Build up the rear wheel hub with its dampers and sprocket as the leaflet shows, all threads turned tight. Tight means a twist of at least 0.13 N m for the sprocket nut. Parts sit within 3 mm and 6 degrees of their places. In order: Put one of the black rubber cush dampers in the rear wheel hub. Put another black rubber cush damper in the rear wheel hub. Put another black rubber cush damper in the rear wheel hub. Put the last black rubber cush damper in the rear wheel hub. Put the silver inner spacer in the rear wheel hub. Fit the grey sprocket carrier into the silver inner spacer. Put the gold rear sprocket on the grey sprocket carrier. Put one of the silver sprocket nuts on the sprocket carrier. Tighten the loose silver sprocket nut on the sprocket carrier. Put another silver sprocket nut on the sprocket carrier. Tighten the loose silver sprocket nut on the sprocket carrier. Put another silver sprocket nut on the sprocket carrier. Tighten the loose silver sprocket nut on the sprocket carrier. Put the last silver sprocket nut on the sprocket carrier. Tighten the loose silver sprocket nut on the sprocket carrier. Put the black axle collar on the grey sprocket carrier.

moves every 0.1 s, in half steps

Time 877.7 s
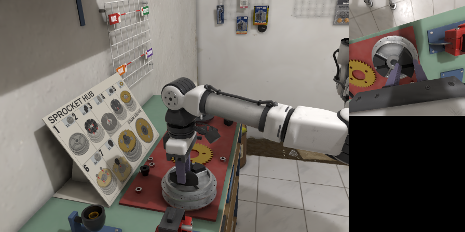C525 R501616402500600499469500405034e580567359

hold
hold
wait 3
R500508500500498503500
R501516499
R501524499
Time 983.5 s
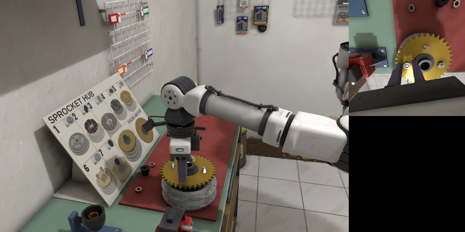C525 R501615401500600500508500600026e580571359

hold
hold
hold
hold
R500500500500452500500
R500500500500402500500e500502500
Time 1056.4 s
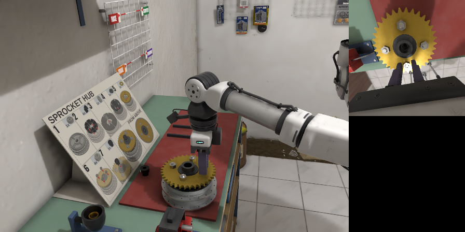C525 R515615407500600499522501597024e587573356

hold
R500500500500452500500
R500500500501402501500e504500498
R500500500501380501500
R500500500500380500500e501494499
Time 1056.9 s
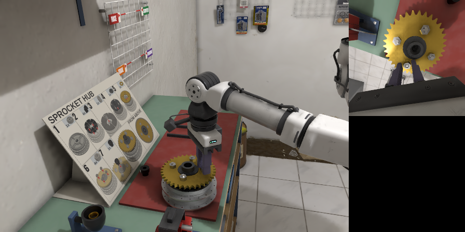C525 R515615407499600500458500591024e588573355

R501502501501378499500
R500500500500378500500
R500498500500378500500e500496500
R500500500499380499500
R500500500500378500500e500494500
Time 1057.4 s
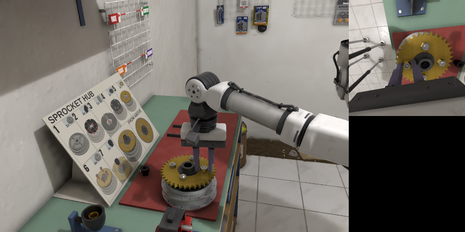C525 R515615407500600500400500505024e588573355

R500500500500378500500
R500498500500378500500e500500500
R500500500501380499500e500496500
R500500500500380500500
R500500500500378500500
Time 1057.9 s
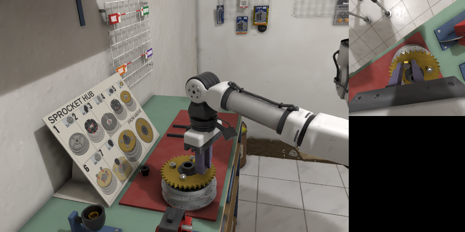C525 R515615407500600500449499414024e588572355

R500500500500378500500e500498500
R500500500500378500500
R500500500500378500500e500496500
R500500500501380499500
R500500500501380499500e500496500
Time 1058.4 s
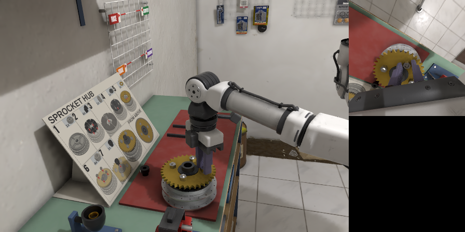C525 R515615407500600500553500415024e588572355

R500500500500378500500
R500500500500378500500e500496500
R500500500500378500500
R500500500500378500500e500496500
R500498500500386500483
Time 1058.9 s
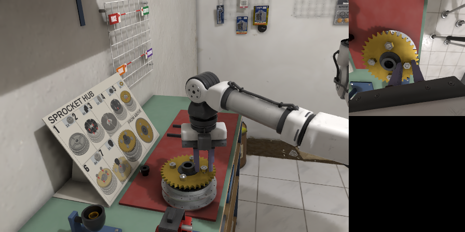C525 R515615407500600500600500508024e588572355

R500500500500428500500
R500500500500472500500
hold
hold
hold
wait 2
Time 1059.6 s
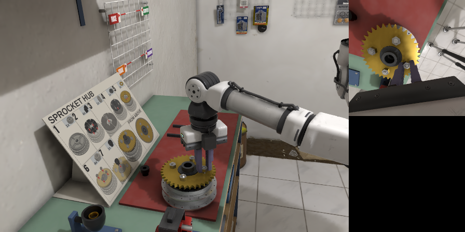C525 R515615407500600500596500530016e588572355

R500500500500548500500e500496500
R500500500500598500500
R500500500500620500500e500500500
R500500500500622500500
R500500500500622500500e501496499
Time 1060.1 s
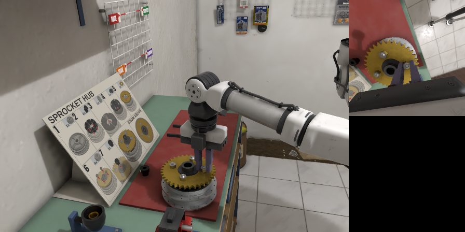C525 R515615407500600500584500445016e588572355

R500500500500622500500
R500500500500622500500e500498500
R500500500500622500500
R500500500500622500500
R500500500500622500500e500502500
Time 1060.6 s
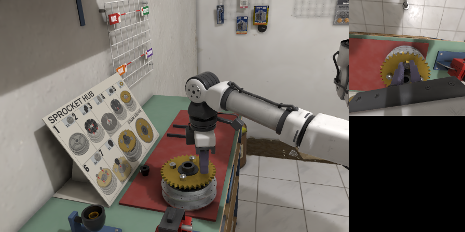C525 R515615407500600500490500401016e588572355

R500500500500622500500
R500500500500622500500e500498500
R500500500500624500500
R500500500500624500500e500502500
R500500500500622500500e500500500
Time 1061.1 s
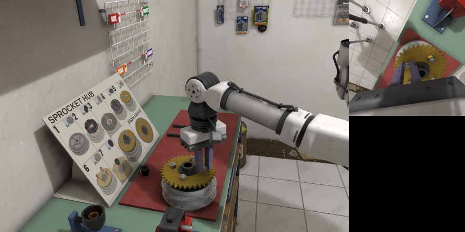C525 R515615407500600500407500464016e587573355

R500500500500622500500
R500500500500622500500e500500500
R500500500500622500500
R500500500500622500500e500498500
R500500500500622500500
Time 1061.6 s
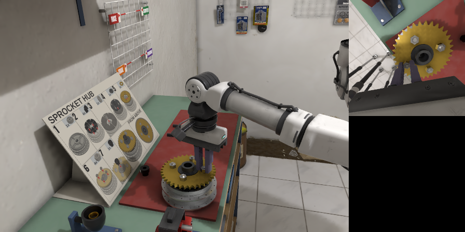C525 R515615407500600499426500567016e587573356

R500500500500622500500e500498500
R500500500500622500500
R500500500500622500500e500498500
R500500500500614500510
R500500500501574499508
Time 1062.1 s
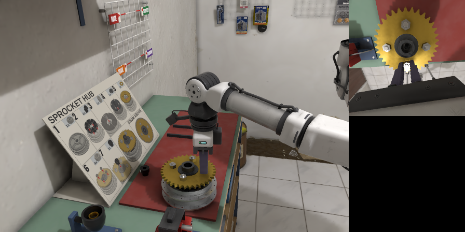C525 R515616407500600500520501598016e588573355

R500500500501530499500
hold
hold
hold
hold
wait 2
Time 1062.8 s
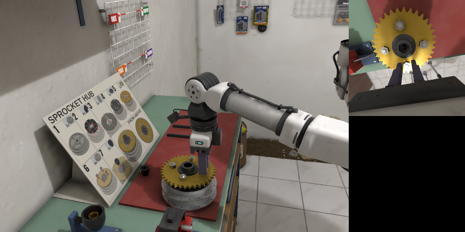C525 R515616407500600500525500597024e587574356

R500500500499452501500e500494500
R500500500499404501500
R500500500499380501500e500496500
R500500500500378500500
R500500500500378500500e500500500
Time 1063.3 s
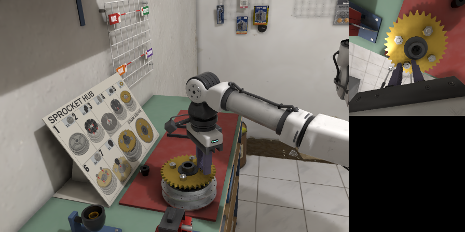C525 R515616407500600499451500587024e588573355

R500500500500378500500e500500500
R500500500500380500500
R500500500500380500500e500500500
R500500500500378500500
R500500500500378500500e501492499
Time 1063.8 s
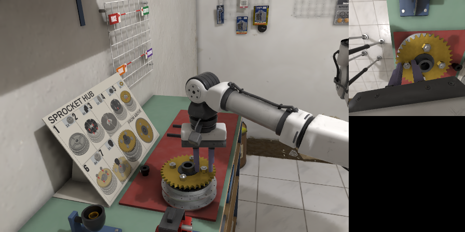C525 R515616407500600499400500497024e588573356

R500500500500378500500
R500500500500378500500
R500500500500378500500e500500500
R500500500500380500500
R500500500500380500500e500496500
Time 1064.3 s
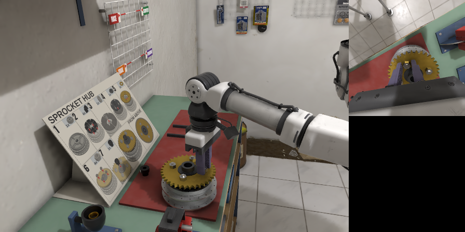C525 R515616407500600499456499410024e588573355

R500500500500378500500
R500500500500378500500e500500500
R500500500500378500500
R500500500500378500500e500500500
R500500500501380501500
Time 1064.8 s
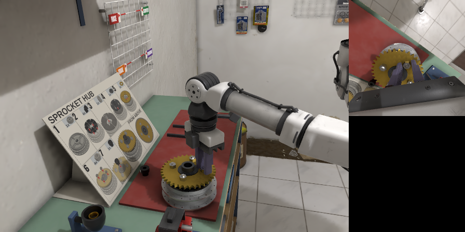C525 R515616407500600499560500420024e587573356

R500500500501380501500e500494500
R500500500500378500500
R500500500500378500500
R499498501500386500483e500500500
R500500500500428500500
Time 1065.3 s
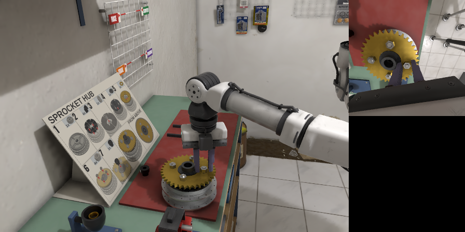C525 R515616407500600499599501514024e588573355

R500500500500472500500
hold
R500500500
hold
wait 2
R500500500500548500500
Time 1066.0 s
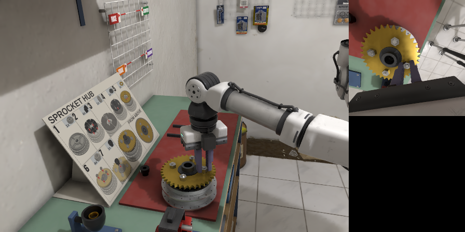C525 R515616407500600499597501526016e588573355

R500500500500598500500e500496500
R500500500500620500500
R500500500500622500500
R500500500500622500500e500500500
R500500500500622500500
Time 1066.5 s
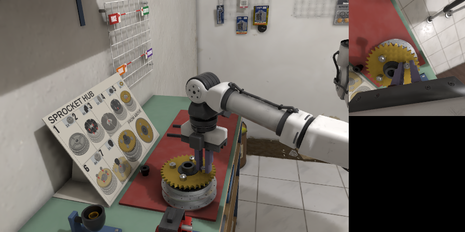C525 R515616407499600500575500434016e588573355

R500500500500622500500e500496500
R500500500499622499500
R500500500499622501500e500494500
R500500500500622500500
R500500500500622500500
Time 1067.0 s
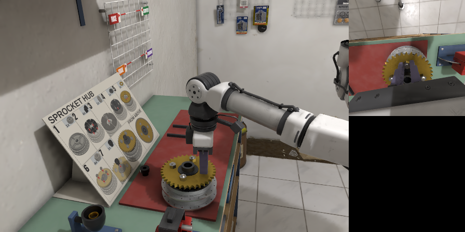C525 R515616407499600500475500403016e588573355

R500500500500622500500e500496500
R500500500499624501500
R500500500499624501500
R500500500499622499500e500502500
R500500500499622499500
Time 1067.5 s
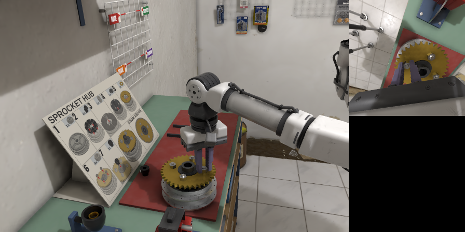C525 R515616407500600500402500478016e588573355

R500500500500622500500e500496500
R500500500500622500500
R500500500500622500500e501494499
R500500500500622500500
R500500500500622500500
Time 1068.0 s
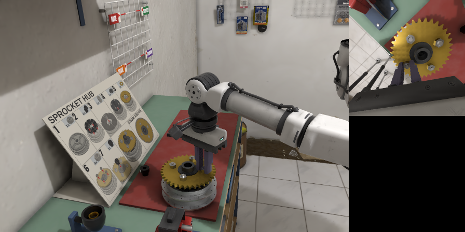C525 R515616407500600500436500577016e588573355

R500500500500622500500e500500500
R500500500500622500500
R500500500500614500510e500498500
R500500500500574500508
R500500500500530500500
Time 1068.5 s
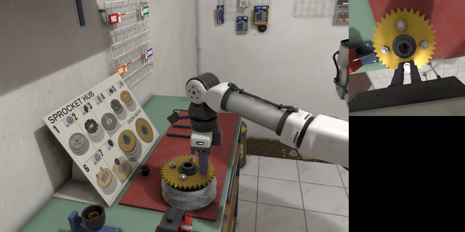C525 R515616407500600500527500596022e588573355

hold
hold
hold
hold
hold
R500500500499452501500
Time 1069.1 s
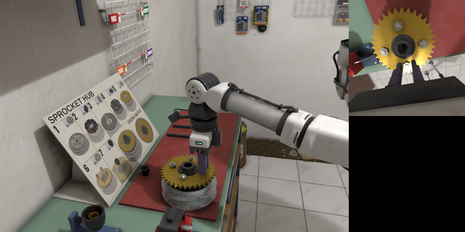C525 R515616407500600500529500596024e588573355

R500500500499402501500e500496500
R501500501500380500500
R501500499500380500500e500496500
R500500500500378500500
R500500500500378500500e501498499
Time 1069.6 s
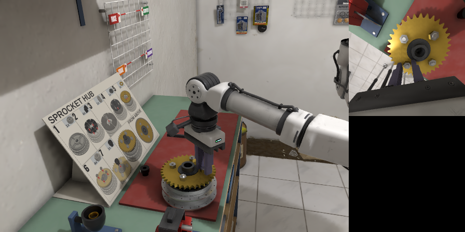C525 R515616407500600499436501577024e588573355

R501500501501378501500
R500500500500378500500e501496499
R500500500500380500500
R500500500500380500500
R500500500500378500500e500500500
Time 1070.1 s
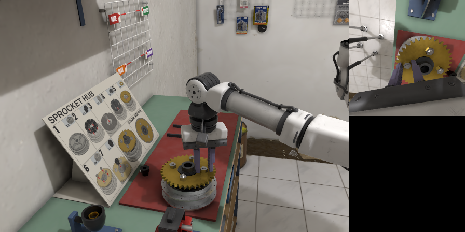C525 R515616408500600499402500479024e588573355

R500500500500378500500
R500500500500378500500e500498500
R500500500500378500500
R500500500499380501500e500500500
R500500500499380501500e501496499
